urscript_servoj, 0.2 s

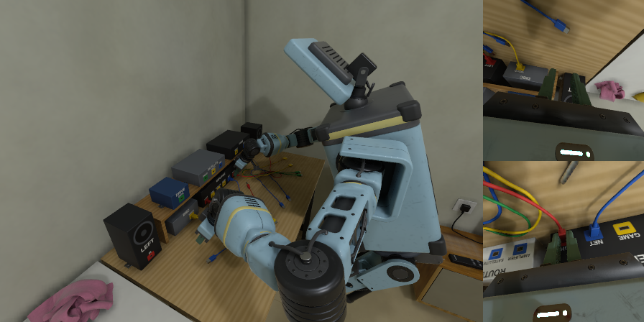R joints 79 23 -66 83 34 -76 54, 630 -130 34, 47 0 -89, 0 100 0, 12. L joints 111 86 -100 127 58 -58 50, 459 407 141, 50 0 -86, 0 100 1, 29. Torso joints 421. Base. Camera 105 805 706, 41 -78 -48, -89 -46 -1
servoj([1.3840, 0.3995, -1.1502, 1.4452, 0.5991, -1.3304, 0.9457]) # right
rq_move(228) # right
servoj([1.9375, 1.5097, -1.7469, 2.2159, 1.0063, -1.0059, 0.8775]) # left
rq_move(188) # left
set_torso([0.421])
set_base([0.000, 0.000, 0.0000])

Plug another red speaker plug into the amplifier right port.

servoj([1.3825, 0.4014, -1.1502, 1.4501, 0.5981, -1.3322, 0.9478]) # right
rq_move(191) # right
